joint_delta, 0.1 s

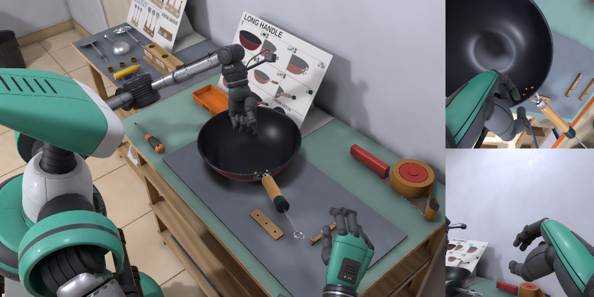R joints 41 52 8 85 142 -60 -45, 598 -340 251, 34 89 -31, 50 11 86, 26, tips 15 26 124, 24 67 125, 6 67 125, -10 41 66, -21 39 60. L joints 96 31 -51 81 96 -98 123, 598 38 187, -18 -91 -37, -19 -34 92, 5, tips 18 -32 107, 18 -62 108, 6 -44 74, -10 -41 66, -21 -39 60. Torso joints 108. Base. Camera 262 -768 952, 21 70 -68, 93 -36 -8

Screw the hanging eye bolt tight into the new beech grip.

R475464559472498350504499t500500500m500500500r500500500l500500500 L501500500499500499500499t500500500i500500500m500500500r500501500l500500500 T499 B500500500
